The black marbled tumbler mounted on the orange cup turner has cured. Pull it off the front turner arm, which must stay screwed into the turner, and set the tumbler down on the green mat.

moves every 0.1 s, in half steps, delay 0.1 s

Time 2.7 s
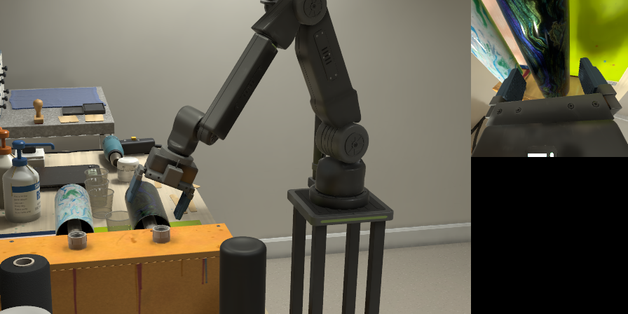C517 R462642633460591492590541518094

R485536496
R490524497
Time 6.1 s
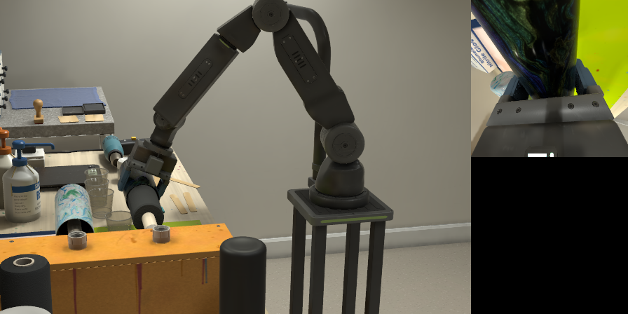C517 R448649680460591491589541518075

R496500528
R498498511
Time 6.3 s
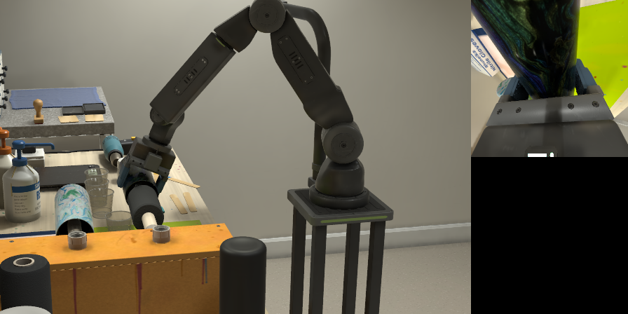C517 R447649686460591491590541518075

hold
hold
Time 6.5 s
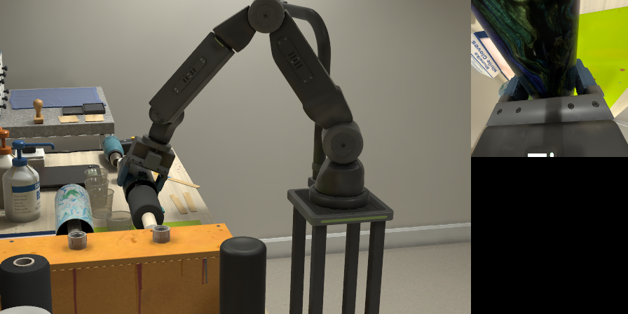C517 R447649687460591492589541518075

hold
R507490502494502499500
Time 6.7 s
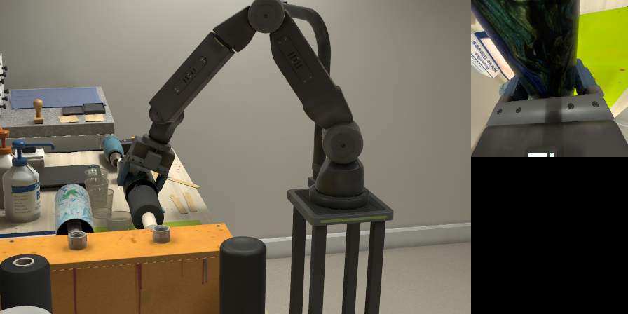C517 R447649687460591492589541518075

R512480506486502498500
R516476505476502498500
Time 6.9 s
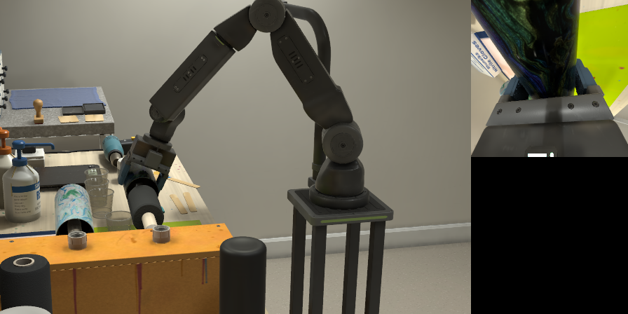C517 R448648687461591489590541516075

R520476503468502497500
R520476500463504497500
